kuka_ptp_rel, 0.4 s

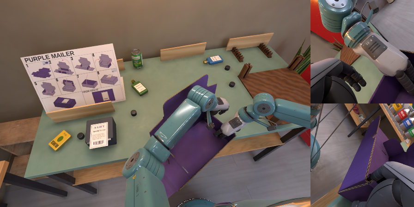R joints 46 38 -65 97 74 -61 -62, 414 -117 822, 19 -6 -98, -24 97 -10, 10, tips 16 39 123, 21 60 125, 4 68 125. L joints 48 7 -53 88 46 -68 -24, 475 -68 909, 15 -2 -99, -22 97 -5, 52, tips 15 -13 124, 21 -80 125, 4 -81 126. Torso joints 349. Base. Camera 143 228 1517, 59 -8 -81, -18 -98 -4

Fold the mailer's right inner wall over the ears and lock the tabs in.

R: PTP_REL {A1 -0.04, A2 -0.02, A3 -0.04, A4 0.15, A5 -0.13, A6 0.01, A7 0.19}
R: GRIP(0.0)
R: SET_middle({middle_x 0.0, middle_y -1.8, middle_z 0.1})
L: PTP_REL {A1 0.08, A2 0.01, A3 0.05, A4 0.21, A5 0.01, A6 -0.22, A7 0.15}
